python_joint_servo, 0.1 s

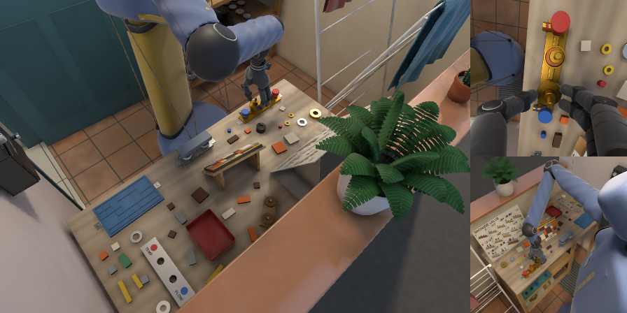R joints 88 47 -120 132 -67 -23 -165, 482 -234 77, 1 -1 -100, 92 -39 2, 39, tips 0 -32 177, 15 30 179, -15 30 178. Torso joints 810. Base. Camera 721 -1112 1009, -19 51 -84, 93 36 1
arm.servo_j([1.538, 0.812, -2.098, 2.309, -1.174, -0.397, -2.887])
arm.gripper.move(0.039)
arm.move_thumb(0.000, -0.032, 0.177)
arm.move_index(0.015, 0.030, 0.179)
arm.move_middle(-0.015, 0.030, 0.178)
torso.move(0.810)
base.move(0.000, 0.000, 0.000)

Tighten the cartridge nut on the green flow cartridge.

arm.servo_j([1.526, 0.810, -2.097, 2.299, -1.170, -0.400, -2.704])
